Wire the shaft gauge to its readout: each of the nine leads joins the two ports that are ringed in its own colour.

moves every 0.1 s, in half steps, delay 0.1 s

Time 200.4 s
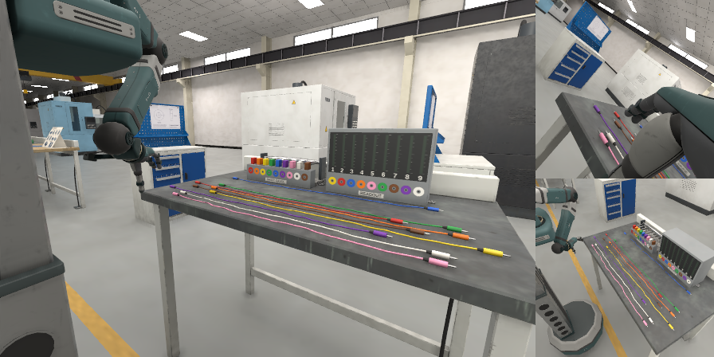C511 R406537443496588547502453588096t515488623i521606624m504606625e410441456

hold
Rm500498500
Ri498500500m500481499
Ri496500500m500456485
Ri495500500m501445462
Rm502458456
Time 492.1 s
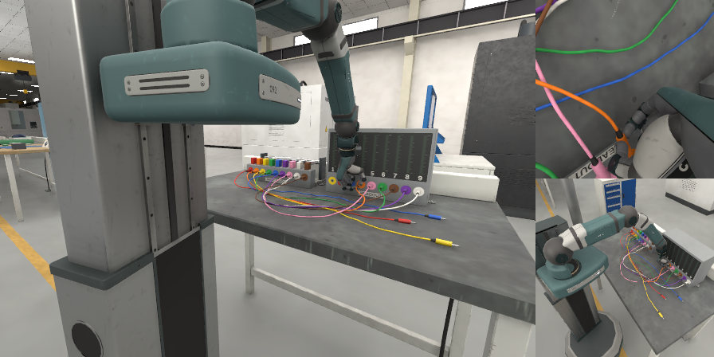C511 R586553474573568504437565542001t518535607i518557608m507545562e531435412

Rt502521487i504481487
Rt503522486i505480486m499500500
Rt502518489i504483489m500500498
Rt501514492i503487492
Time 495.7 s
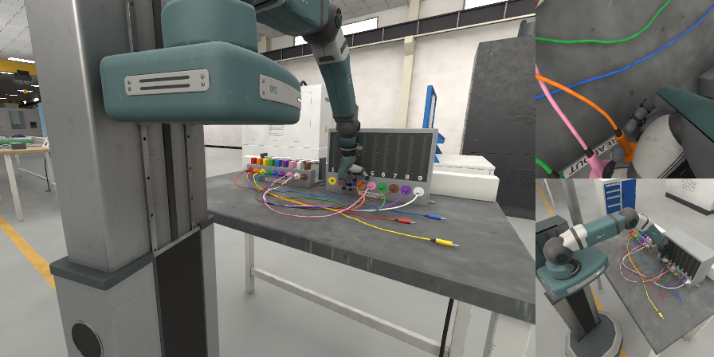C511 R588553477573568504437565542013t519527607i518566608m507544568e531438412

hold
R498498499m500500502
R486488495
R471476489500498500500
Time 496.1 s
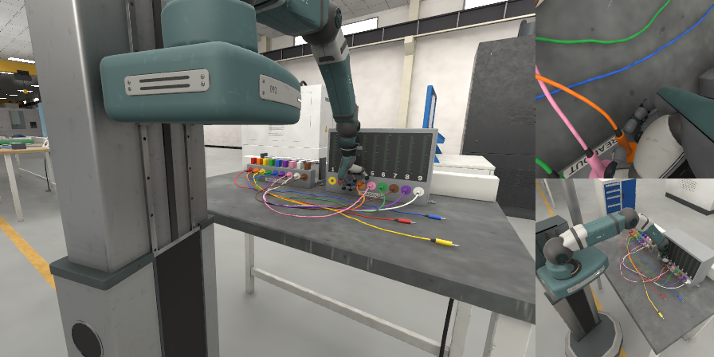C511 R588553477573568504437565542012t517528606i518566608m507543573e531437412

R460466480500496500500
R458464469
R467466453503506502500
R478470444506516502500
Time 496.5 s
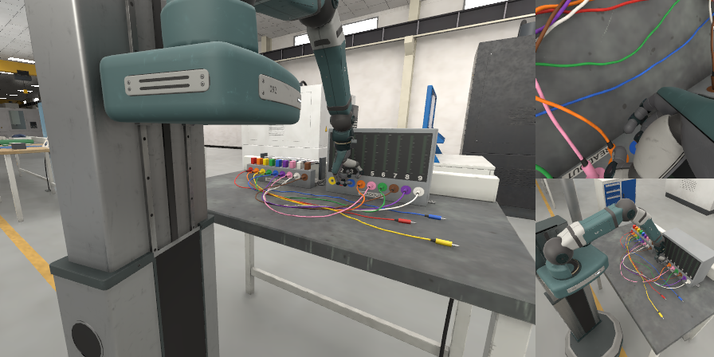C511 R580546472573568506436565541012t517528606i518566608m507544574e528426411

R501482450509524504500
R519494459512530504500
R528502466512534504500
R532504468512534504500
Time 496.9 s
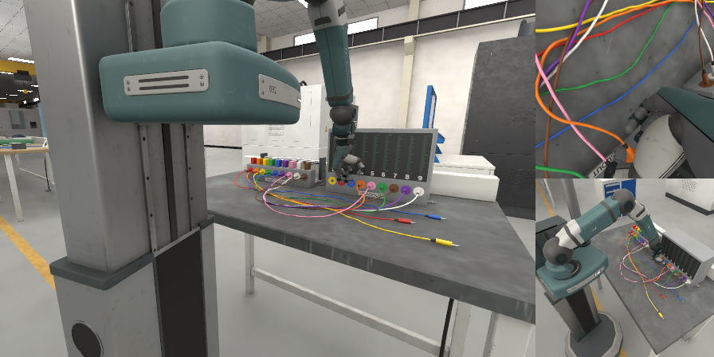C511 R580542461572569498443561556012t517528606i518566608m507544574e529416407

R532504468512532504500
R532504468514532505500
R533504470515532503500
R532504468515532503500
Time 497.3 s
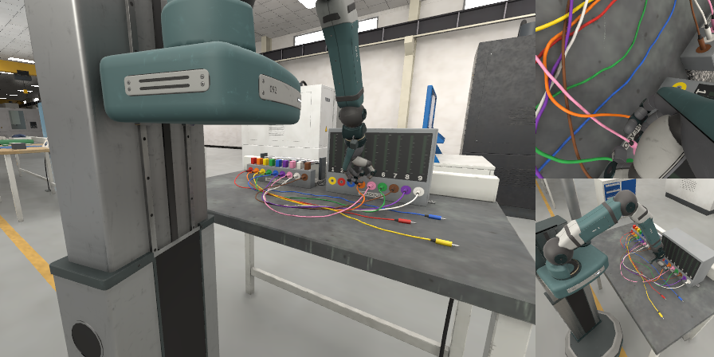C511 R586543454568572487458553574012t517528606i518566608m507544574e533416403

R532504468515532503500
R532504468515532503500
R532504468515532503500
R532502468515532503500
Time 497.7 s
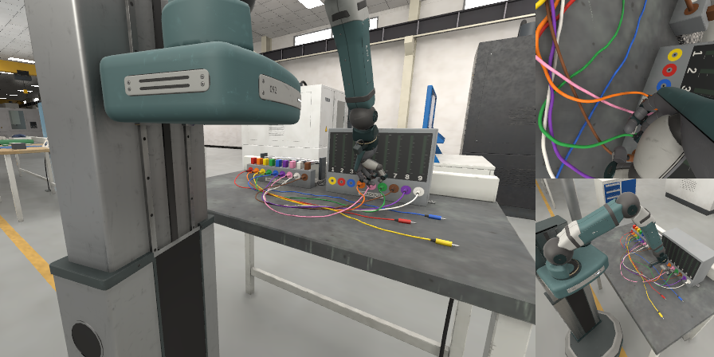C511 R593545447561576479477542588012t517528606i518566608m507544574e537417400

R533502467517532504500
R530504467517532504500
R530506467517530504500
R532506468518530503500
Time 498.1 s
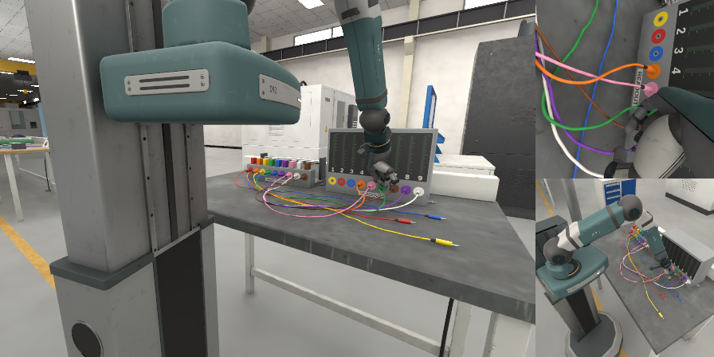C511 R600545440553581475499531595012t517528606i518566608m507544574e541417396

R533504467518530503500
R533504467518530503500
R534506465518530503500
R535510464518530503500
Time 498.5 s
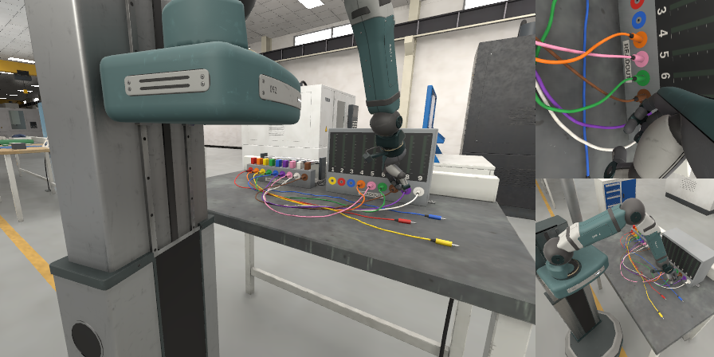C511 R606547434545586474521518596012t517528606i518566608m507544574e545419392

R535514464518528503500
R536518462516528501500
R536522462513524502500
R534522465512522501500
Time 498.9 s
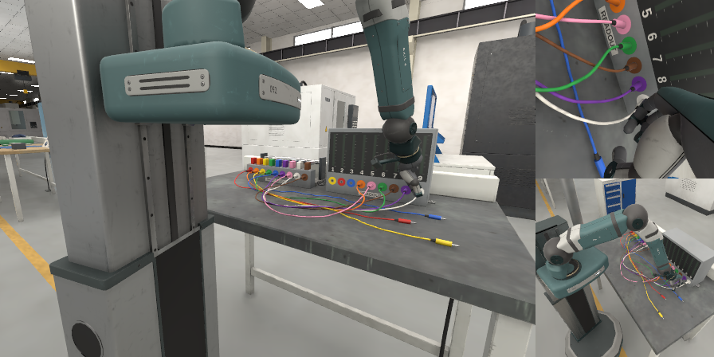C511 R614550426537590476542506591012t517528606i518566608m507544574e550422387

R527518472510516500500
R518514481507512500500
R510506490
hold
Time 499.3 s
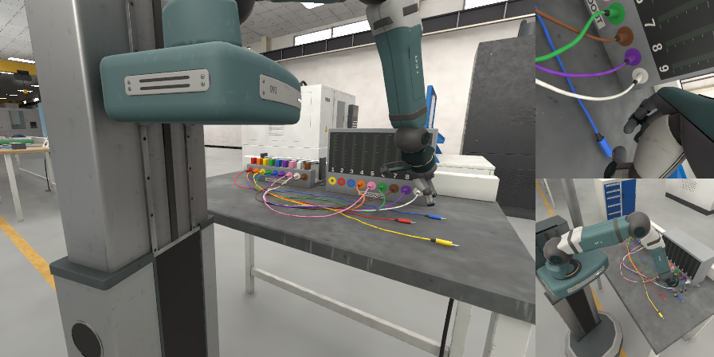C511 R620554420533592479554500584012t517528606i518566608m507544574e553427384

R500500497
hold
hold
hold
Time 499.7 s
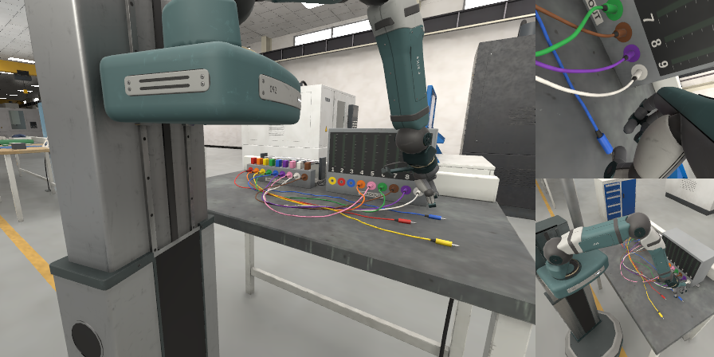C511 R620555420533592478554500584012t517528606i518566608m507544574e554427384

R503516502
R508534503
R509540504
R505536503
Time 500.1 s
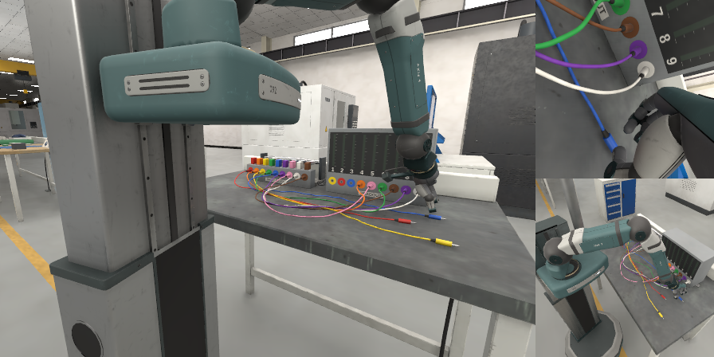C511 R621559420533592478554500584012t517528606i518566608m507544574e555431384

R502528501
R500518500t500505500i500494499
R500512500
hold
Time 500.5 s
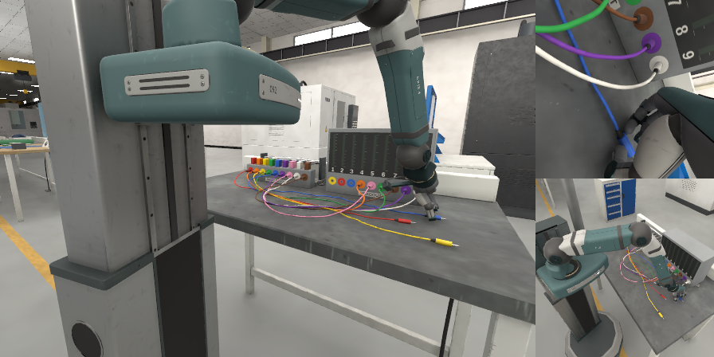C511 R622565420534592478554500584009t517530606i518564608m507544574e556437385

Ri500496501
Ri500496501
Rt500501500i500496501
Rt500503500i500496500
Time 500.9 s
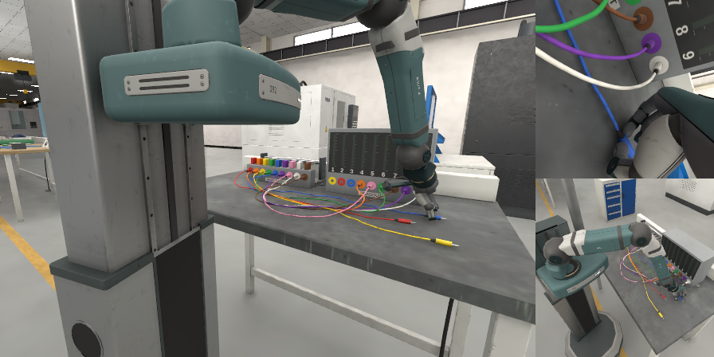C511 R622565421534592479554500584003t517533606i518559607m507544574e556437385

Rt500501500i500500501
Rt501502499i501497499m500500499
Rt501506497i501494497m500500497
Rt501509495i501491495
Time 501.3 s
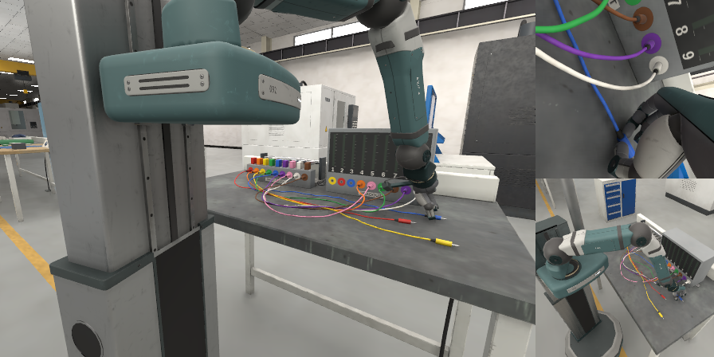C511 R622565421534592479554500584001t518534606i519557607m507544573e556437385

Ri501492496m500500497
R498502496t501509496i502491496m500500497
R498492496m500500497
R500480497m500500497
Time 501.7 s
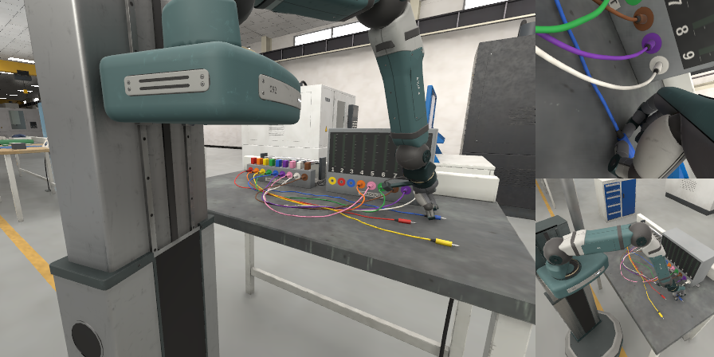C511 R622565420533592478554500584001t518535606i519557607m507544569e556437385

R500474500t501508496i501492496m500500497
R500478500t500504498i500495498m500500497
R500488500t500503498i500496498m500500497
Rm500500497
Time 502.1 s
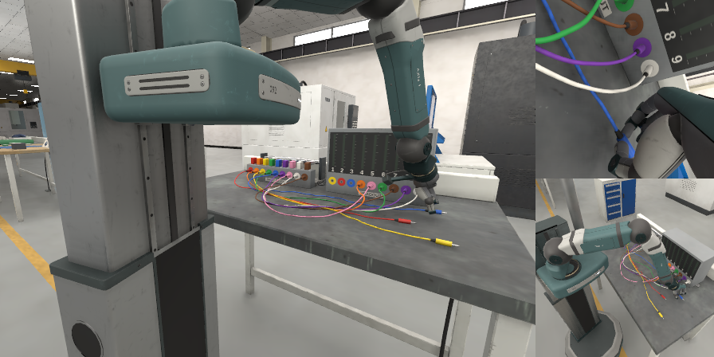C511 R622560421534592479554500584001t518535606i519557608m507544566e555433385

Rm500501498
Rm500501498
R498496499
R496478495
R488462489500502500500
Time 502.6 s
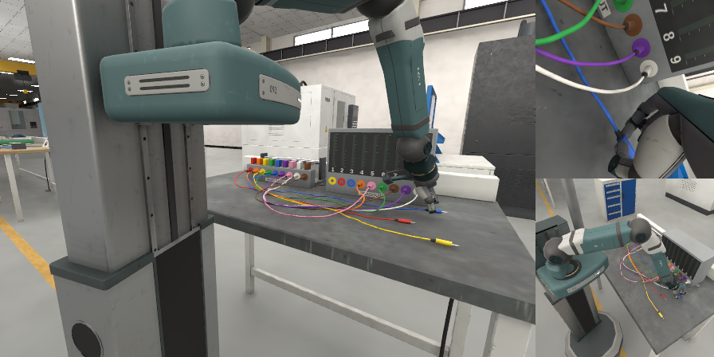C511 R622560420533592478554500584001t518534606i519557608m507545563e555432385

R462462471
R437474451500502500500
R425486440500504500500t501504498
R418494436t501505498i501495497
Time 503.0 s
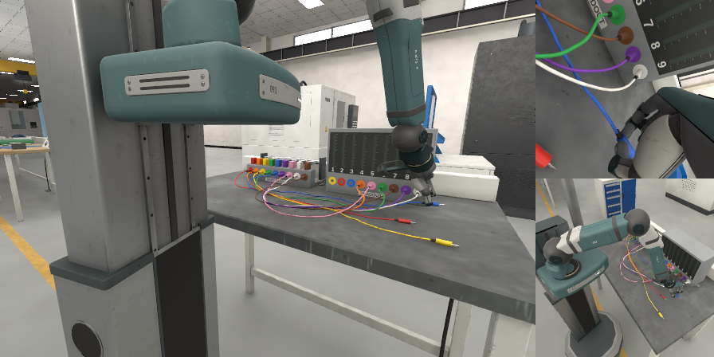C511 R614553414533592478555500584001t518534606i519557608m507545562e553422382

R412496441496498502500t501506497i501494496
R410496454492492501500t501507497i501493496
R419496480486482502500t501508496i501492495
R432496504482472502500t501509496i502491495
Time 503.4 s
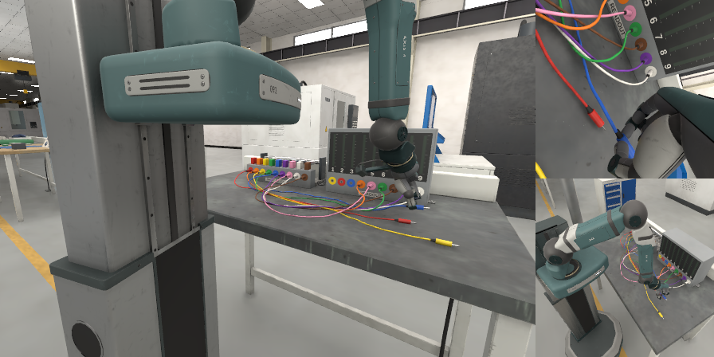C511 R594551402534591476554502584001t518534606i519556608m507545562e550414380

R443496519482468502500
R453498528482468502500t500506497i501494496
R458498532482468502500t500503499i500496498
R459498530482468502500
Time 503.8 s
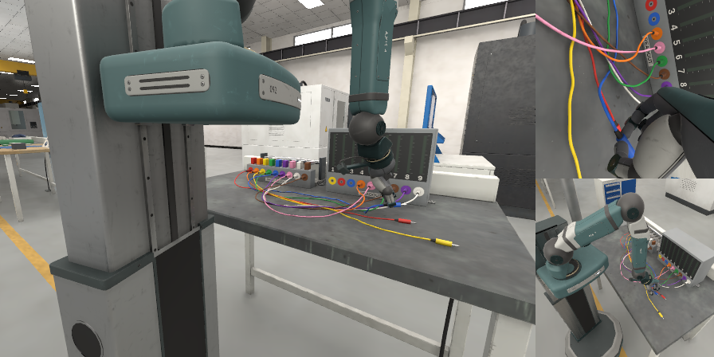C511 R582550405539588472533515593001t518535606i519556608m507545562e545411385

R459496530484468501500
R460496533484468501500
R460496533484468501500
R460496533486468500500
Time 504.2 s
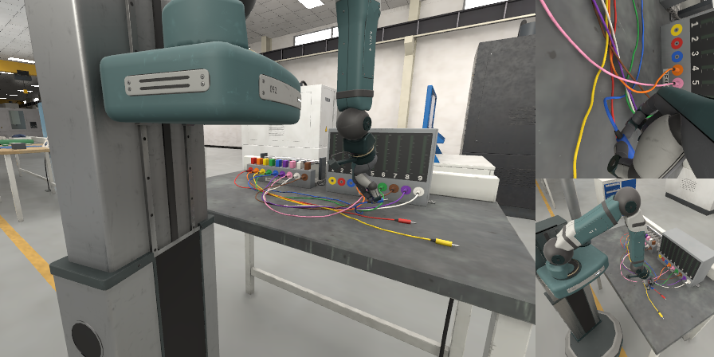C511 R573549411546584471510527596002t518534606i519556608m507545562e540408390

R460496533486468500500
R462496534486468500500
R467496540486466500500
R475496546486466500500
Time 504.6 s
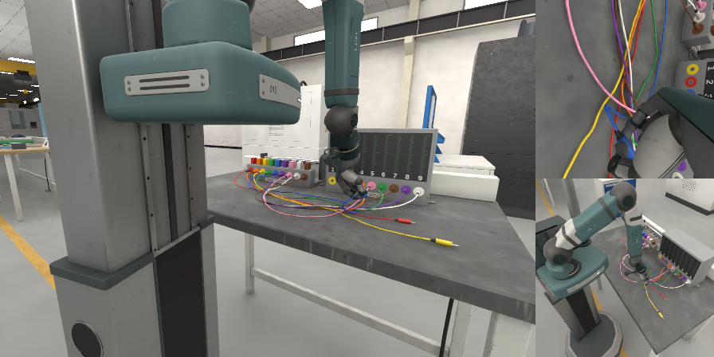C511 R565548418553581474486538591002t518534606i519556608m507545562e534407395

R481494555486468500500
R487494561488468499500
R494494571487466498500t500504498i501496497
R501494579486466500500t500505498i501495497
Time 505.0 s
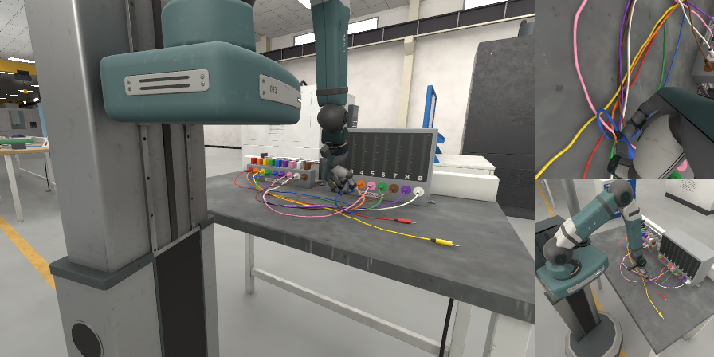C511 R561547430560578480464548580002t518534606i519556608m507545562e528406400

R507494588486468500500t500504498i501496497
R511496593487468498500t500505498i501495497
R518502593488468499500t500506497i501494496
R526510592488470499500t501507497i502493496
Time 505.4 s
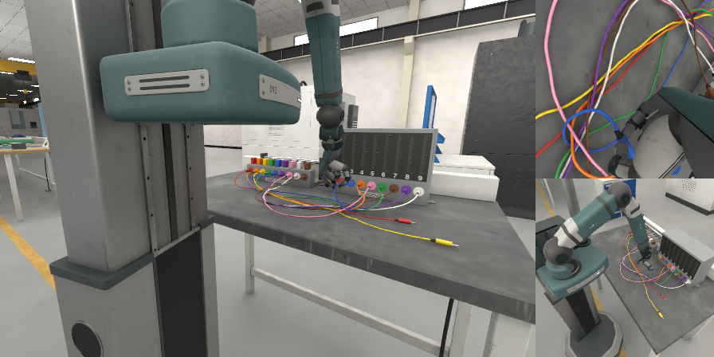C511 R563546449565575488446556563001t518534606i519557607m507545562e524411406

R534522584488476499500t501508496i502492495
R541530575491482499500t501509496i502491495
R540528562496488499500
R535518551498494499500t501510496i501490494
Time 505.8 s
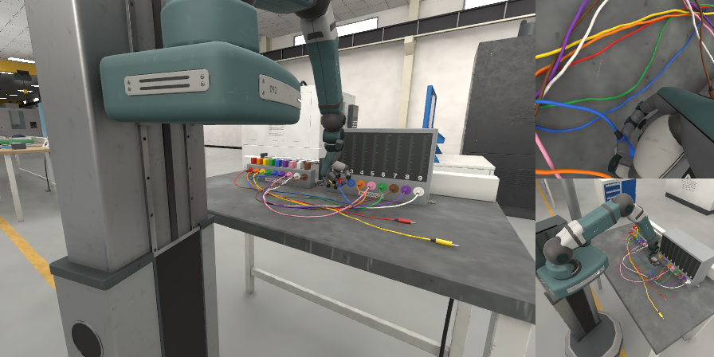C511 R570551468566575494436561546001t518535606i520556608m507545562e526425413

R527508538
R519504525
R510502514
R504500505t501506498i500492496
